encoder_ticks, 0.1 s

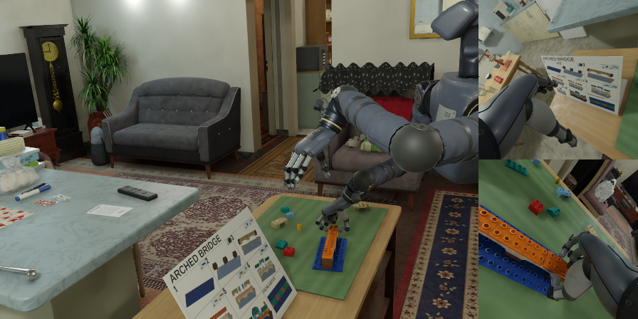R joints -2 38 -36 120 -4 -75 64, 414 -216 53, -1 0 -100, 97 -25 -1, 23, tips 16 20 107, 17 72 108, 7 44 63, -10 43 56, -22 42 51. L joints 95 41 -81 118 61 -105 95, 532 162 395, 0 0 -100, -91 -42 0, 96, tips 15 12 123, 21 -106 124, 4 -106 125, -13 -107 122, -28 -104 102. Torso joints 728. Base. Camera 628 1285 792, 7 -96 -29, -100 -5 -6
2023,2485,1633,3418,2001,1192,2775,23,16,20,107,17,72,108,7,44,63,-10,43,56,-22,42,51,3126,2514,1124,3394,2739,857,3134,96,15,12,123,21,-106,124,4,-106,125,-13,-107,122,-28,-104,102,728,0,0,2048

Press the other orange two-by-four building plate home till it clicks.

2025,2489,1638,3438,2008,1175,2771,26,16,19,107,16,76,108,7,44,69,-10,42,60,-22,41,55,3126,2514,1124,3394,2739,857,3134,96,15,12,123,21,-106,124,4,-106,125,-13,-107,122,-28,-104,102,729,0,0,2048
